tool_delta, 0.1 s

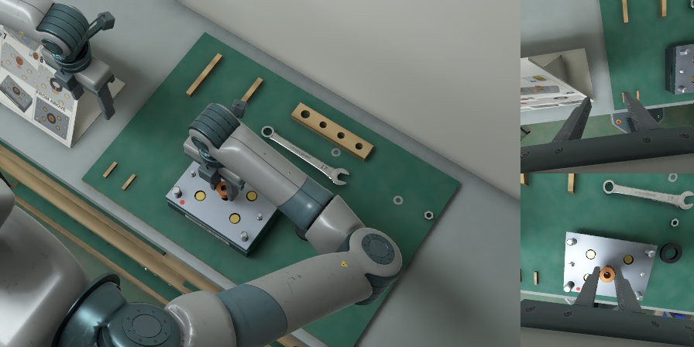R -110 1555 653, 0 100 0, 82 0 -57, 31. L -368 1483 810, -1 100 0, 82 1 -57, 68. Base. Camera 1658, -2 92 40, 100 3 0

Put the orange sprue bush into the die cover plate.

R500500504500500500490 L500500500 B500500500
